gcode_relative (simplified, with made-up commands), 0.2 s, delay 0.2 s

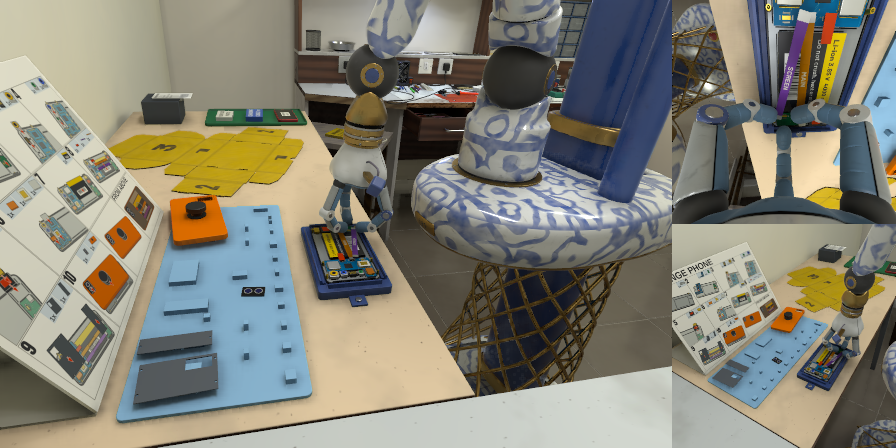R 354 7 24, 7 -1 -100, 78 -63 6, 18, tips 0 -17 132, 15 9 132, -15 9 132. Base. Camera 616 563 360, -35 -81 -47, -93 37 5

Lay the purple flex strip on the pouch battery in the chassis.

G91 G1 X0.5 Y0.4 Z2.1 A2.4 B-0.9 C0.5 S18.5
